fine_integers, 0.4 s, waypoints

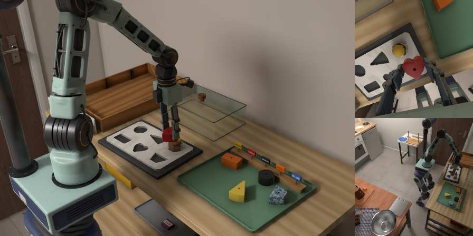R 416 32 137, 1 -1 -100, -14 -99 0, 55. Base. Camera -410 -1037 947, 55 68 -49, 76 -65 -5
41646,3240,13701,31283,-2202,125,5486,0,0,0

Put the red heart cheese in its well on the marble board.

37510,15373,11164,31392,791,48,5147,-9,22,0
